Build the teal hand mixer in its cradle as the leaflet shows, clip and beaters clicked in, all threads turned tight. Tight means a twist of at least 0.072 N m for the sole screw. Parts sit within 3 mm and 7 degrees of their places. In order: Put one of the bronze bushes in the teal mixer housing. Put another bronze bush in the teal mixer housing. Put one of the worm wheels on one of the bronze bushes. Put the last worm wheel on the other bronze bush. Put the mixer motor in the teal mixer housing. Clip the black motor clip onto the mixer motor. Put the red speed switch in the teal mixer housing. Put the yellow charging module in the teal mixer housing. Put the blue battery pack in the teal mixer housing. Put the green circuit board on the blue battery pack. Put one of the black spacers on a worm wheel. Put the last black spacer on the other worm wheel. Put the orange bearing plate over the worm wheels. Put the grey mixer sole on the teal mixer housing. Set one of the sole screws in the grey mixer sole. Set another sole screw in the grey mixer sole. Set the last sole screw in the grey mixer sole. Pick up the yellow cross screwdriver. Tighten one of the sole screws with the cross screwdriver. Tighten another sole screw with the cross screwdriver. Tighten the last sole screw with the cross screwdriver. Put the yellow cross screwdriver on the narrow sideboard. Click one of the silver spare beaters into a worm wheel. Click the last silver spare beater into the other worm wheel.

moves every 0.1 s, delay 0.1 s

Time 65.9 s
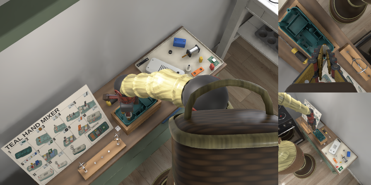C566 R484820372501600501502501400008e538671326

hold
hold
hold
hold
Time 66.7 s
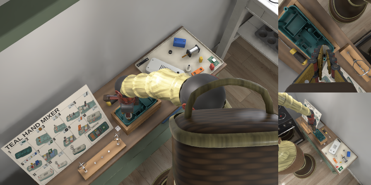C566 R484822372500600500502500400008e537673328

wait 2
R501499499
R501502499
R500504499
R501505499
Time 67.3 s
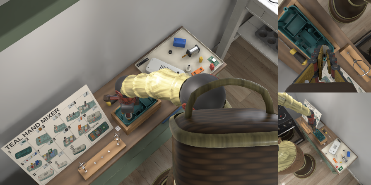C566 R484823372500600500502500400008e537673328

R501504499
R502504499
R501504499
R501504499
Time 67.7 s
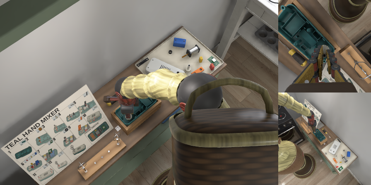C566 R484825372500600500502500400008e535674329

R501504500
R501504500
R502504499
R501504499
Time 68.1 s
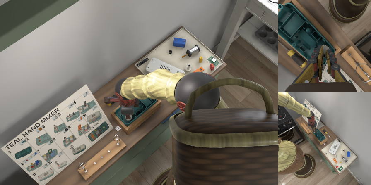C566 R484828372500600500502500400008e534675330

R501503499
hold
hold
R501498499
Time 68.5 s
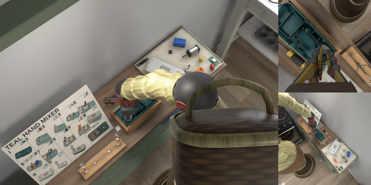C566 R484829372500600500502500400008e533676331

hold
hold
hold
R502498500500500500516
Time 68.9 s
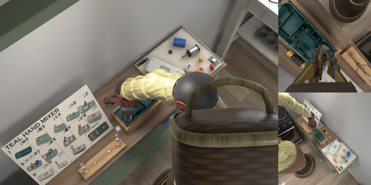C566 R484829372500600500502500400008e533676331

hold
hold
R501499499
hold
hold
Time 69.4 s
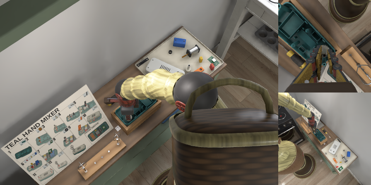C566 R484829372500600500502500400014e533676331

hold
hold
R501495499
R502488500
R503480501
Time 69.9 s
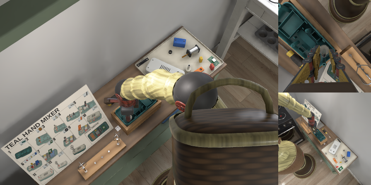C566 R484829372500600500502500400024e533676331

R505477502
R511479508
R521484518
R530488528
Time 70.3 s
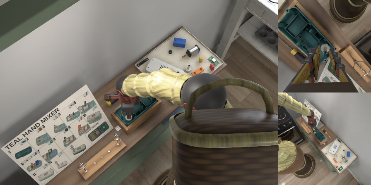C566 R485821373500600500502500400024e538672328

R536492534
R539494537
R540496537
R541497537
